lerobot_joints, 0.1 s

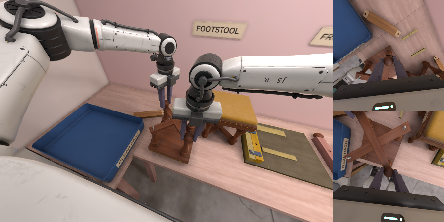R joints 106 9 -100 99 -76 80 -104, 386 22 942, 0 0 -100, 18 -98 0, 36. L joints 111 27 -117 80 112 -77 111, 536 170 942, 0 0 -100, 91 -42 -1, 36. Torso joints 342. Base. Camera 145 27 1312, 66 23 -72, 33 -94 0
{"right_j1.pos": 105.6, "right_j2.pos": 9.4, "right_j3.pos": -100.3, "right_j4.pos": 98.6, "right_j5.pos": -75.9, "right_j6.pos": 80.4, "right_j7.pos": -103.8, "right_grip.pos": 28, "left_j1.pos": 110.9, "left_j2.pos": 27.1, "left_j3.pos": -117.2, "left_j4.pos": 79.7, "left_j5.pos": 111.9, "left_j6.pos": -77.5, "left_j7.pos": 110.7, "left_grip.pos": 28, "t1.pos": 342.0, "forward.pos": 0.0, "left.pos": 0.0, "turn_left.pos": 0.0}

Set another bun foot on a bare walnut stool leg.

{"right_j1.pos": 106.8, "right_j2.pos": 9.2, "right_j3.pos": -101.8, "right_j4.pos": 98.6, "right_j5.pos": -74.8, "right_j6.pos": 79.0, "right_j7.pos": -79.1, "right_grip.pos": 20, "left_j1.pos": 108.6, "left_j2.pos": 27.7, "left_j3.pos": -113.6, "left_j4.pos": 79.4, "left_j5.pos": 109.1, "left_j6.pos": -79.5, "left_j7.pos": 86.0, "left_grip.pos": 20, "t1.pos": 341.8, "forward.pos": 0.2, "left.pos": -0.1, "turn_left.pos": 0.0}
